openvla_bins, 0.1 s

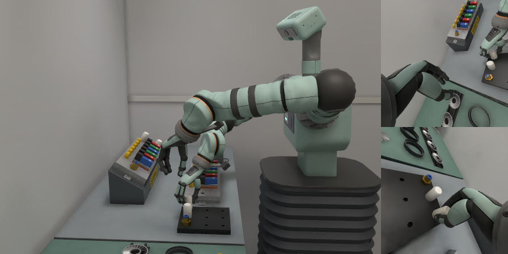R -4 241 1202, 0 98 22, -86 11 -50, 17, tips 15 26 104, 12 56 104, 2 55 104. L -43 115 977, 1 97 23, 83 12 -55, 25, tips 13 -21 105, 18 -58 105, 3 -58 105. Base. Camera 549, 0 -97 -22

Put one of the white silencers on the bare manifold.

129 120 135 128 119 126 8 127 125 130 128 130 129 128 129 129 128 128 128 128 128 128 79 128 128 128 128 128 128 128 128 128 128 128 128
